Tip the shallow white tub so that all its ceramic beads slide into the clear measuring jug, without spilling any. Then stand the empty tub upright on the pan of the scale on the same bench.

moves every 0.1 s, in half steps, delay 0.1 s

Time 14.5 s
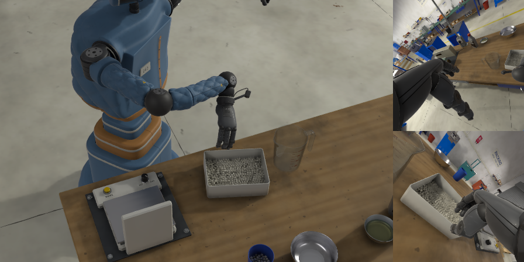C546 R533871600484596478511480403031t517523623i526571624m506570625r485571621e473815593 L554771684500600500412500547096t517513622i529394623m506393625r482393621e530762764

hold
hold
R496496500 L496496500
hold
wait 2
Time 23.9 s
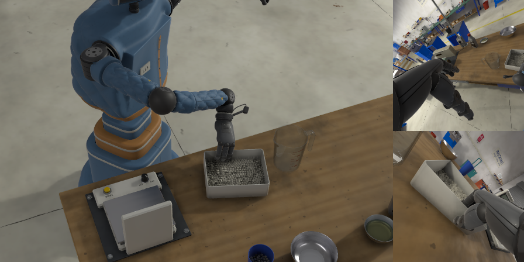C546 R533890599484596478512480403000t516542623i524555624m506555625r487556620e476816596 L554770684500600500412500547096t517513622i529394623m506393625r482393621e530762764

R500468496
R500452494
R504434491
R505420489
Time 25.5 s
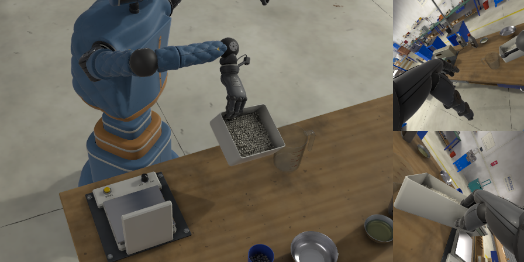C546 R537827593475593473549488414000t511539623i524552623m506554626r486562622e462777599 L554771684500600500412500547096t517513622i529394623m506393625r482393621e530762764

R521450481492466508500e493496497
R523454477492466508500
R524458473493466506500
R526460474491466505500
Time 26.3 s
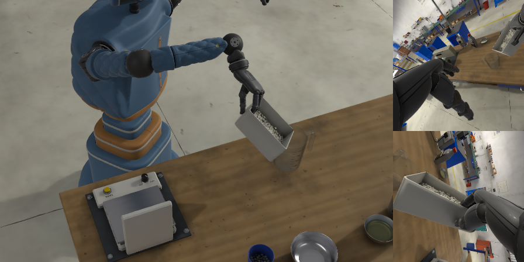C546 R548814581477586455586496449000t510539623i524552622m506555626r486562622e460777597 L554770684500600500412500547096t517513622i529394623m506393625r482393621e530762764

R525474476490466504500
R524480473488466502500
R524484473487466501500
R524486473487466501500e501512492
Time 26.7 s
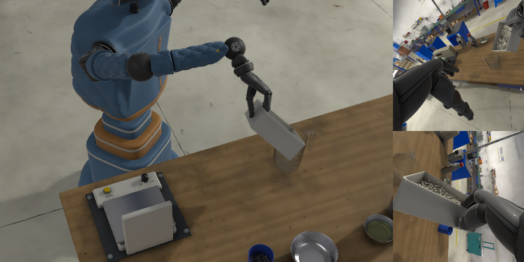C546 R554811573485581444596499473000t510539623i524551622m506555626r486563622e460779595 L554770684500600500412500547096t517513622i529394623m506393625r482393621e530762764

R523488477489468500500e499512491
R519488480490468498500e497516486
R515488485490470498500e493516486
R512490488491474496500e495514487
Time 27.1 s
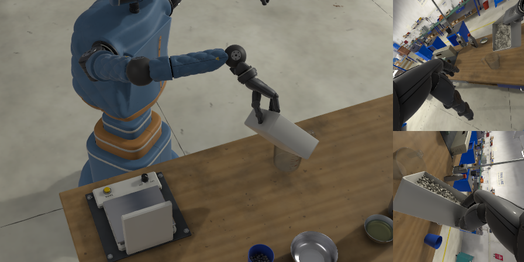C546 R560811567498575434600503501000t510539623i524551622m506555626r486563622e460782592 L554771684500600500412500547096t517513622i529394623m506393625r482393621e530762764

R508490490493478495500e495514487
R505490493495482496500e498512490
R503490497499488493500e500508494
R502488501501494492500e500506496
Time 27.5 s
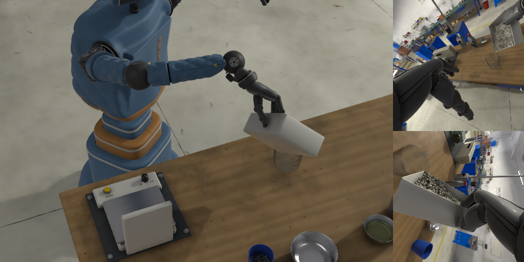C546 R562811564506572430599505514000t510539623i524551622m506555626r486563622e459784591 L554771684500600500412500547096t517513622i529394623m506393625r482393621e530762764

R498488504501498492500e505504498
R498488506e507504499
R498490506503500493500e507504499
Re504502500
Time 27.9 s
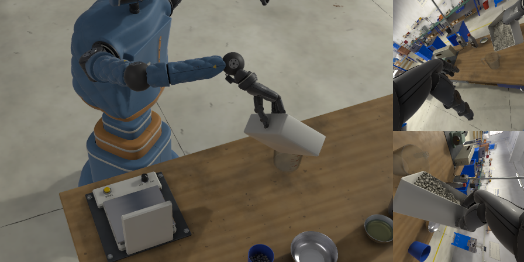C546 R563811564508571430599504515000t510539623i524551622m506555626r486564622e459785590 L554770684500600500412500547096t517513622i529394623m506393625r482393621e530762764

hold
hold
hold
hold
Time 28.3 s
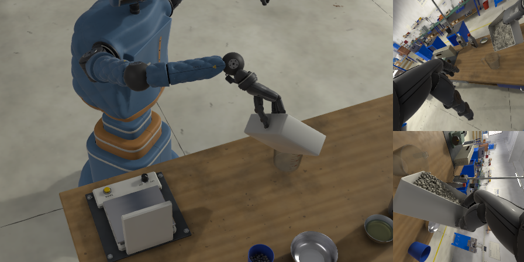C546 R563811563508572431599503515000t510539623i524551622m506555626r486564622e458784590 L554770684500600500412500547096t517513622i529394623m506393625r482393621e530762764

hold
hold
hold
hold
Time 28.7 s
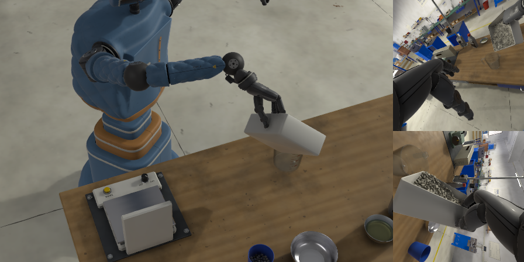C546 R563811563508572431599503515000t510539623i524551622m506555626r486564622e458784590 L554770684500600500412500547096t517513622i529394623m506393625r482393621e530762764

hold
hold
hold
hold
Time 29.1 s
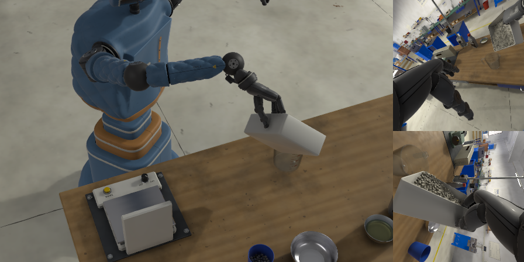C546 R563811564508571431599503515000t510539623i524551622m506555626r486564622e458784590 L554771684500600500412500547096t517513622i529394623m506393625r482393621e530762764

hold
hold
hold
hold
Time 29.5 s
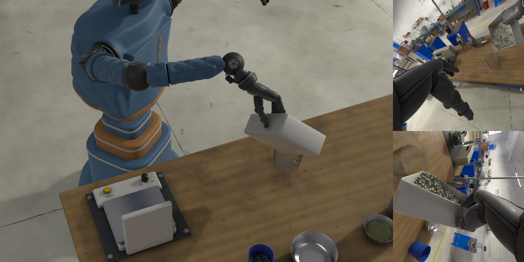C546 R563811564508571431599503515000t510539623i524551622m506555626r486564622e458784590 L554771684500600500412500547096t517513622i529394623m506393625r482393621e530762764

R498490506
R499488508
R502488512
R505486515
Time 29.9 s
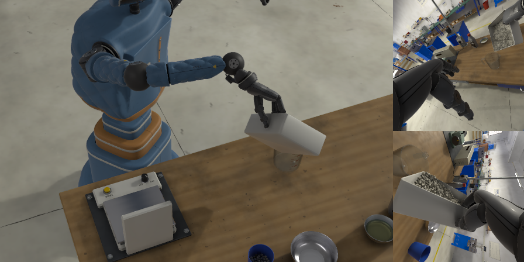C546 R563811564509571431599503515000t510539623i524551622m506555626r486564622e458784590 L554771684500600500412500547096t517513622i529394623m506393625r482393621e530762764

R506486518
R506486518
R506488518
R506488518
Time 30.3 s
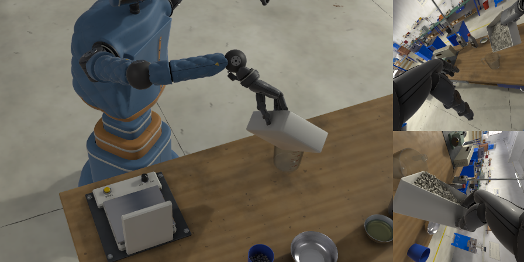C546 R565810567509571431599503515000t510539623i524551622m506555626r486564622e461784592 L554771684500600500412500547096t517513622i529394623m506393625r482393621e530762764

R507486518
R506486516t513538481i499486494m500487493r501491497
R505486515
R503488514
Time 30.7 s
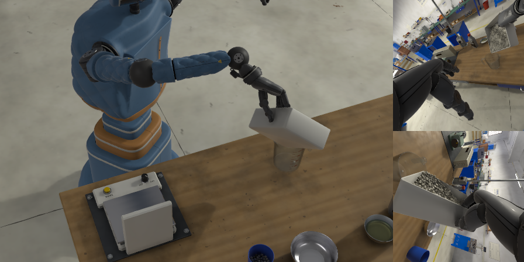C546 R567810570509571431599503515000t510539623i524551623m506555626r486564622e463784594 L554771684500600500412500547096t517513622i529394623m506393625r482393621e530762764

R502488512
hold
R498488506
hold
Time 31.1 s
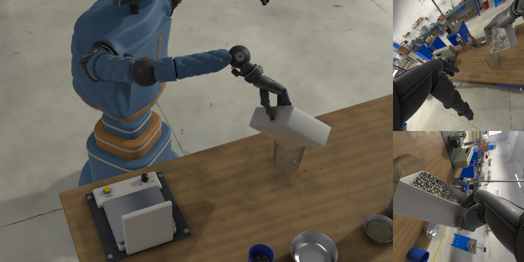C546 R568810571509571431599503515000t510538623i524551623m506555626r486564622e464784595 L554771684500600500412500547096t517513622i529394623m506393625r482393621e530762764

hold
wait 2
R496486505
hold
hold
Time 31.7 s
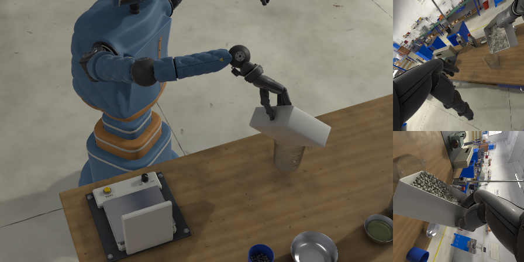C546 R568809571509571431599503515000t510538623i524551623m506555626r486564622e464784595 L554771684500600500412500547096t517513622i529394623m506393625r482393621e530762764

R498490506
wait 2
R498490506
R500490506
R504492506500498496500
R506492507
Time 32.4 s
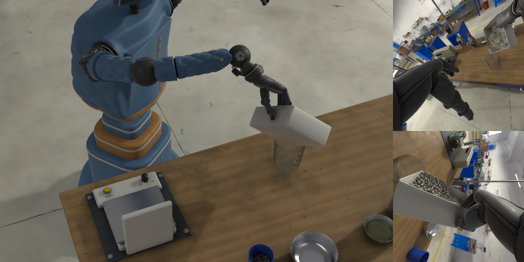C546 R569809571509571430599503515000t510538623i524551623m506555626r486564622e464784595 L554771684500600500412500547096t517513622i529394623m506393625r482393621e530762764

R504492506500500496500
R502490505500500496500
R500488504500500496500
R500488506500500496500
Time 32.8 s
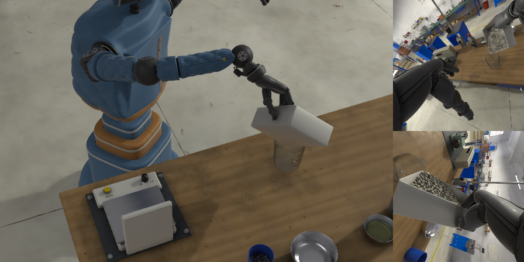C546 R570810571508570429599505516000t510538623i524551623m506555626r486564622e466784596 L554771684500600500412500547096t517513622i529394623m506393625r482393621e530762764

R499488508500498496500
R499488508500498496500
R499488508498498495500
hold
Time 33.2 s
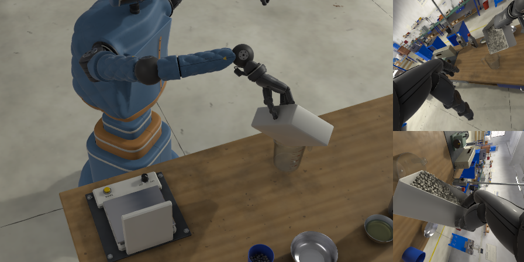C546 R571809572509568427598506517000t510538623i524551623m506555626r486564622e467784597 L554771684500600500412500547096t517513622i529394623m506393625r482393621e530762764

R500488506500500496500
R500488506499500497500
R499490508
R499490508500500496500
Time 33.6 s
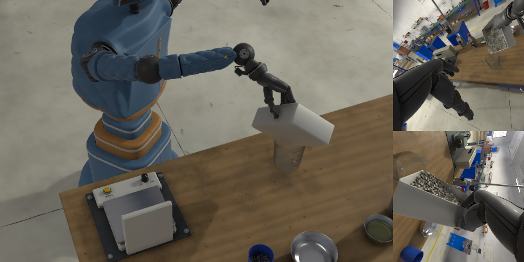C546 R571809572508566426598507517000t511539623i524551623m506555626r486564622e467784598 L554771684500600500412500547096t517513622i529394623m506393625r482393621e530762764

R499488508
R499486508500500496500
R498488506
hold
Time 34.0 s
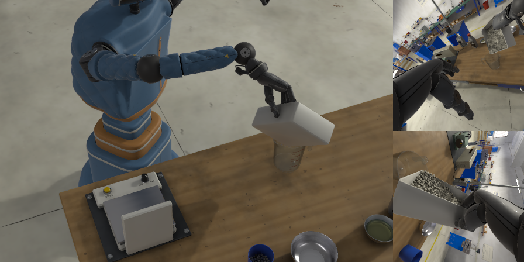C546 R572809573508565425598508517000t511539623i524550623m506555626r486564622e468784599 L554771684500600500412500547096t517513622i529394623m506393625r482393621e530762764

hold
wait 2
R498488506500498496500
hold
R498488506500500496500
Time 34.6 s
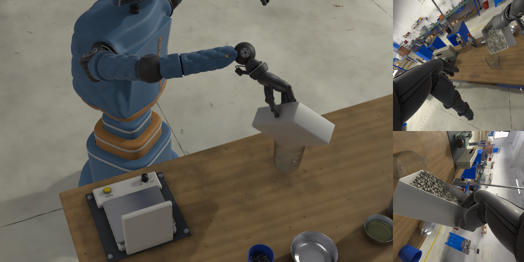C546 R572809573508565424598509518000t511539623i524550623m506555626r486564622e468784599 L554771684500600500412500547096t517513622i529394623m506393625r482393621e530762764

R499488508500500496500
R499488508497498497500e511496509
R500488506e511496509
R498488506500500496500
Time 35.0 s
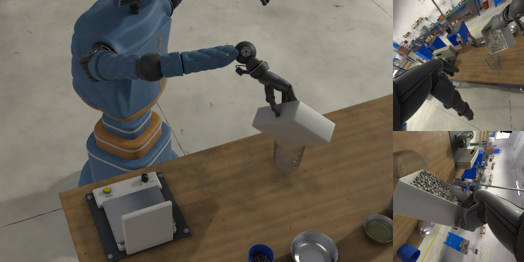C546 R572809574508563423598510518000t511539623i524551623m506555626r486564622e469783600 L554771684500600500412500547096t517513622i529394623m506393625r482393621e530762764

R497488507500500496500
R499488508499498497500
R499488508499498497500
R499490508
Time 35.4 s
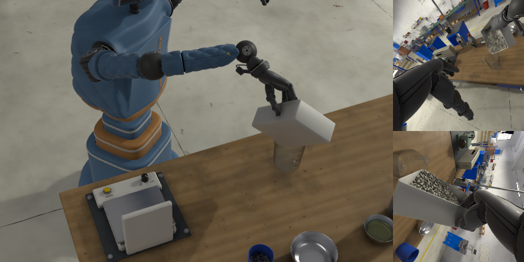C546 R573808574508562422598512519000t511539623i524550623m506555626r486564622e469783601 L554771684500600500412500547096t517513622i529394623m506393625r482393621e530762764

R500490506498500495500
R500488506497498497500
hold
R497488507500500496500
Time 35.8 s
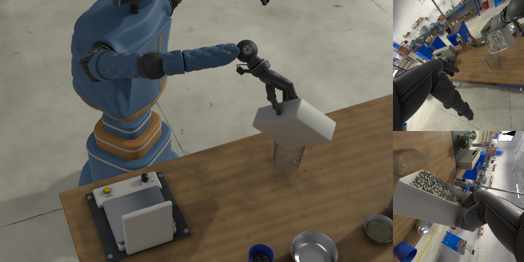C546 R573808575508560420597513519000t511539623i524551623m506555626r486564622e470783602 L554771684500600500412500547096t517513622i529394623m506393625r482393621e530762764

R499490508499500497500
R499490508497498497500
hold
R498488506500500496500
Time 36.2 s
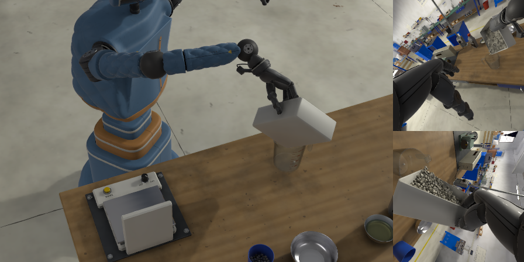C546 R574808575508558419597514520000t511539623i524550623m506555626r486564622e470783602 L554771684500600500412500547096t517513622i529394623m506393625r482393621e530762764

hold
hold
hold
Rt511537481i499486493
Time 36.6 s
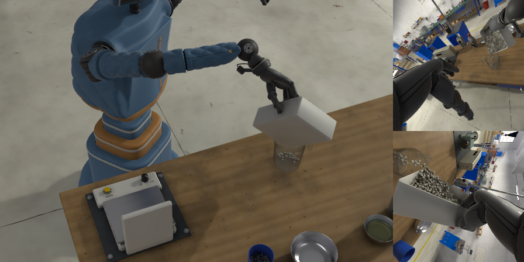C546 R574807576508558419597514519000t511539623i524551623m506555626r486564622e471783603 L554771684500600500412500547096t517513622i529394623m506393625r482393621e530762764

R496490505502500496500
hold
hold
hold
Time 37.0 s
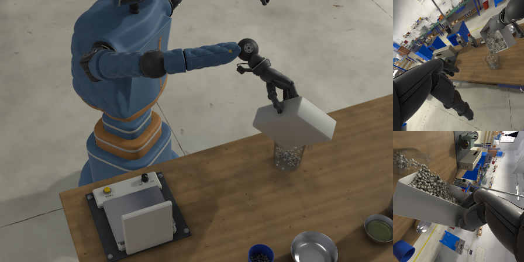C546 R574807576508558419597515520000t510539623i524550623m506555626r486564622e471783603 L554771684500600500412500547096t517513622i529394623m506393625r482393621e530762764

hold
hold
R497492503
hold
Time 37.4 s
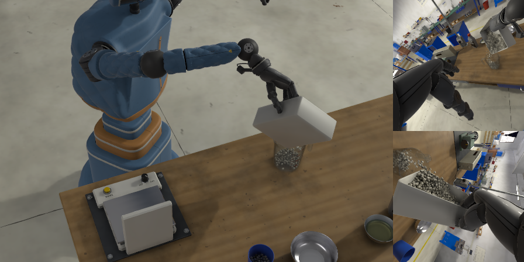C546 R574807576508558419597515520000t510539623i524551623m506555626r486564622e471783603 L554771684500600500412500547096t517513622i529394623m506393625r482393621e530762764

hold
R498490506500500496500
R500490506499500497500
R501490509499498497500
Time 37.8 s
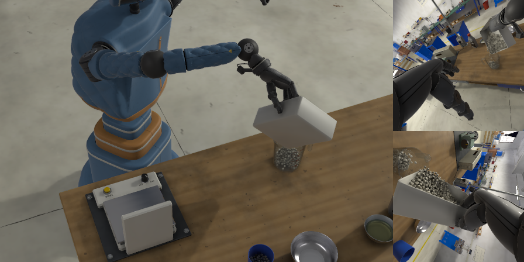C546 R574807576508557418597515519000t510539623i524551623m506555626r486564622e471783603 L554771684500600500412500547096t517513622i529394623m506393625r482393621e530762764

R501492509
R500492506499500497500
R500492506499500497500
R500492506499500497500
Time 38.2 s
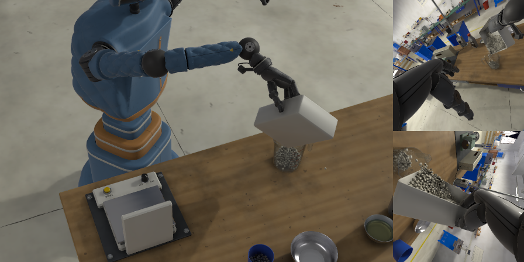C546 R575807577508555417597516520000t510539623i524551623m506555626r486564622e472783604 L554771684500600500412500547096t517513622i529394623m506393625r482393621e530762764

R499492508499498497500
R499492508499498497500
R497490507499500497500
R497490507498500499500
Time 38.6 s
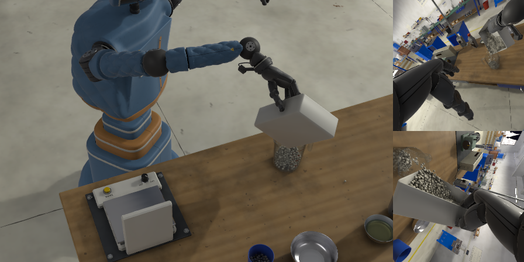C546 R576807578508554416596517520000t510539623i524551623m506555626r486564622e472783605 L554771684500600500412500547096t517513622i529394623m506393625r482393621e530762764

R500492506498498499500
R500492506499498497500
R498492506497500497500
R497492507496500498500
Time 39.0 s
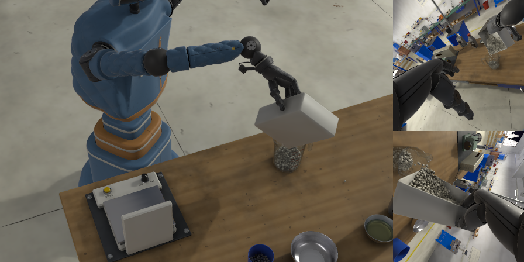C546 R576807578508552415596518521000t510539623i524551623m506555626r486564622e473783606 L554771684500600500412500547096t517513622i529394623m506393625r482393621e530762764

R499492508
R499492508498500499500
hold
hold
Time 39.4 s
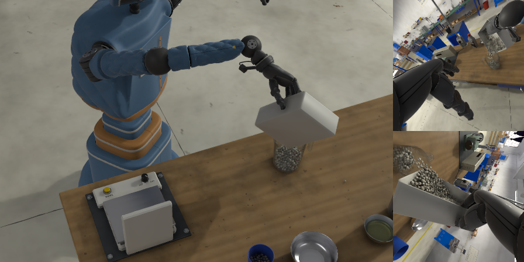C546 R577807579508550414596520520000t510539623i524551623m506555626r486564622e474783607 L554771684500600500412500547096t517513622i529394623m506393625r482393621e530762764

hold
hold
hold
hold
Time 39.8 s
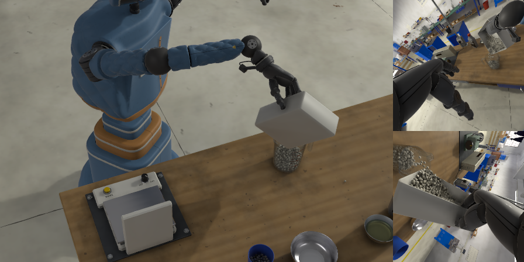C546 R577807579508550414596520520000t510539623i524551623m506555626r486564622e474783607 L554771684500600500412500547096t517513622i529394623m506393625r482393621e530762764

hold
R497494503
hold
hold
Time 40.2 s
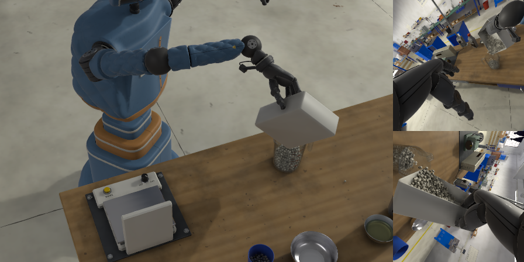C546 R577807579508550414596520520000t510539623i524551623m506555626r486564622e474783607 L554771684500600500412500547096t517513622i529394623m506393625r482393621e530762764

hold
hold
R498492504499498497500
R498492506
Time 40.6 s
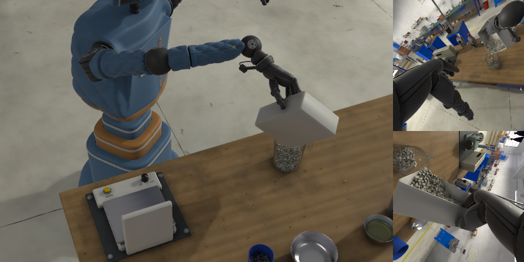C546 R577807579508549413596520521000t510539623i524551623m506555626r486564622e474783607 L554771684500600500412500547096t517513622i529394623m506393625r482393621e530762763

R498494506498498499500
R498494506497498501500i499485492
R500494506497498501500
R500494506496500498500
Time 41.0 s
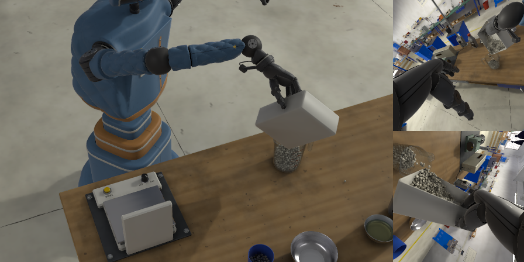C546 R577807580509548413595522521000t510539623i524551623m506555626r486564622e474783608 L554771684500600500412500547096t517513622i529394623m506393625r482393621e530762764

R499494508496500498500
R499492508496498500500
R500492506
R500494506498498499500
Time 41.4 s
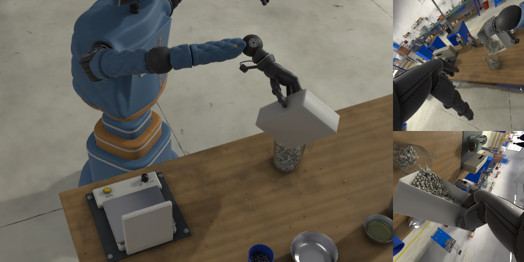C546 R578806581509545411595524521000t510539623i524550623m506555626r486564622e475783609 L554771684500600500412500547096t517513622i529394623m506393625r482393621e530762763

R500494506496498500500
R500494506496498500500
R500494506496498500500
R500496506496498500500
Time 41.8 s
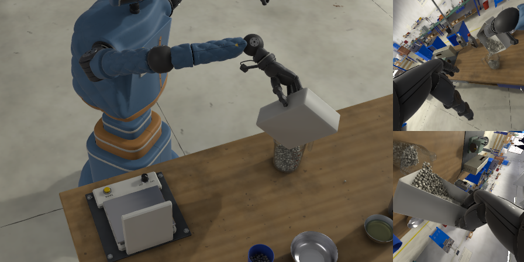C546 R579806582509542410594526522000t511539623i524551623m506555626r486564622e476783610 L554771684500600500412500547096t517513622i529394623m506393625r482393621e530762763

R499496508496498500500
R499496508496498500500
R499494508496498500500
R499494508493500501500
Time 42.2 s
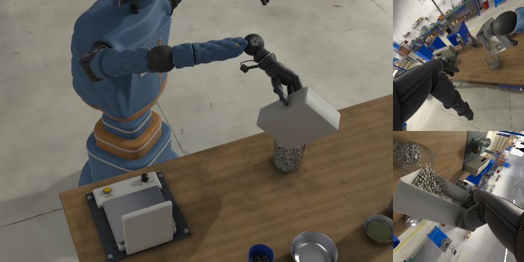C546 R580807583510539408593529522000t511539623i524550623m506555626r486563622e477783611 L554771684500600500412500547096t517513622i529394623m506393625r482393621e530762763

R500494506493500501500
R500496506
R497494503
hold
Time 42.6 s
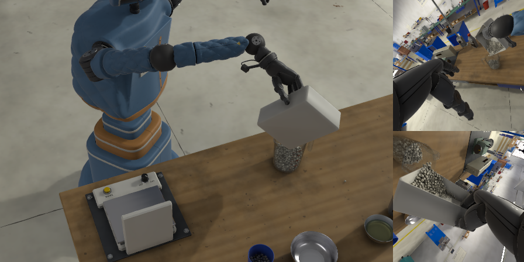C546 R580807584509536407593531521000t511539623i524551623m506555626r486563622e478784613 L554771684500600500412500547096t517513622i529394623m506393625r482393621e530762763

hold
R495494502498500499500
hold
hold
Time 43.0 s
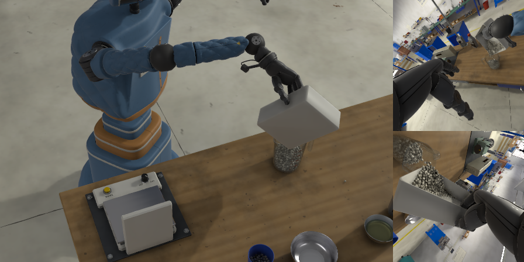C546 R580806584509535407592532521000t511539623i524550623m506555626r486563622e478784613 L554771684500600500412500547096t517513622i529394623m506393625r482393621e530762763

hold
hold
hold
hold
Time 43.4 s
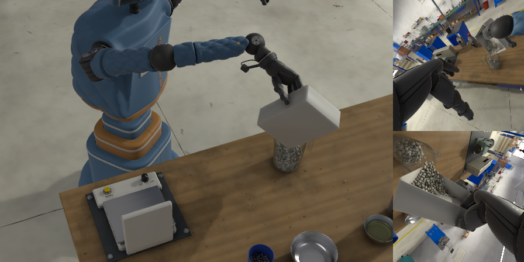C546 R580806584509535407592532521000t511539623i524550623m506555626r486563622e478784613 L554771684500600500412500547096t517513622i529394623m506393625r482393621e530762763

hold
hold
hold
R497496501498498499500
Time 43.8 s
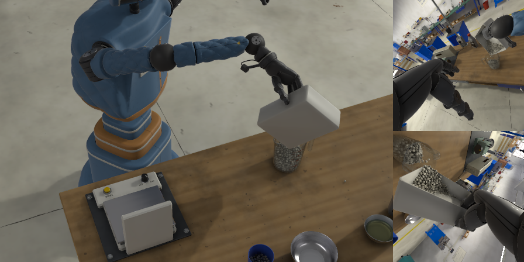C546 R580806584509535407592532521000t511539623i524550623m506555626r486563622e478784613 L554771684500600500412500547096t517513622i529394623m506393625r482393621e530762763

R499496502
R500496504496498500500
R500494504493496501500
R500494504493496501500
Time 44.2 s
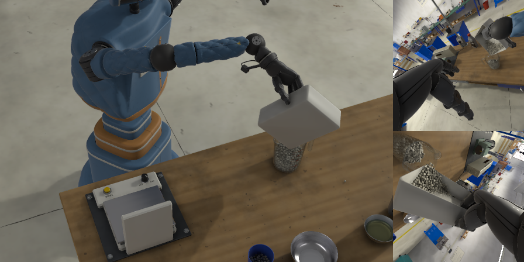C546 R581807584510532406592533522000t511539623i524550623m506555626r486563622e478784613 L554771684500600500412500547096t517513622i529394623m506393625r482393621e530762763

R500494506494496500500
R499496508494496500500
R500496506493498501500
R501496507493498501500
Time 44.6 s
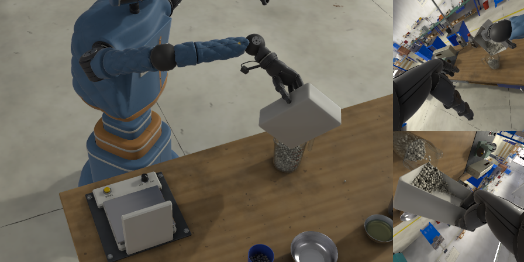C546 R582806585513527405590537522000t511539623i524550623m506555626r486562622e479784614 L554770684500600500412500547096t517513622i529394623m506393625r482393621e530762763

R501496509491498501500e510502513
R499496508488498502500e510502513
R499496508488498502500e512504514
R501498509488500502500e514514513
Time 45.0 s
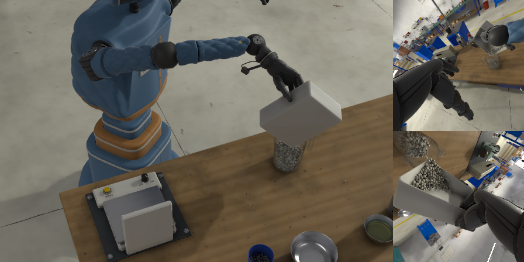C546 R583806587514520403589540521000t511539623i524550622m506555626r486562621e479783615 L554770684500600500412500547096t517513622i529394623m506393625r482393621e530762764

R501496509487502499500
R501498507485502500500
R499496508483504499500
R499496508483504499500t509536482e519524512
